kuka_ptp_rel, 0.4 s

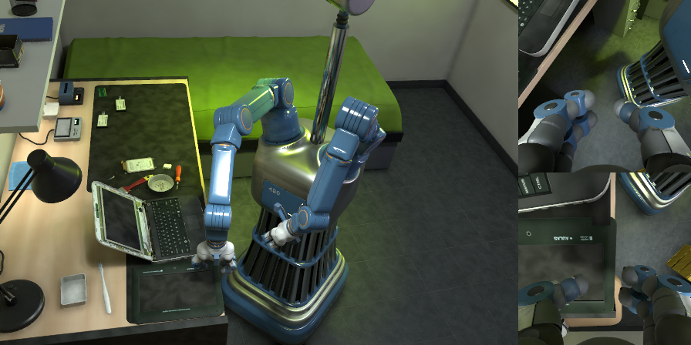R joints -12 73 8 55 -32 61 -97, 601 12 67, 1 0 -100, -65 76 -1, 35, tips 0 -30 108, 15 28 109, -15 28 109. L joints -11 43 -24 118 48 40 -61, 401 98 86, -8 -54 -84, -98 20 -3, 20, tips 0 22 116, 15 -20 117, -15 -20 117. Torso joints 136. Camera 1386 570 1324, -65 -37 -67, -56 82 9

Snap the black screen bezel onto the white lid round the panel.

R: PTP_REL {A1 0.02, A2 0.56, A3 0.43, A4 -0.88, A5 0.01, A6 0.67, A7 -1.79}
R: GRIP(35.9)
L: GRIP(20.1)
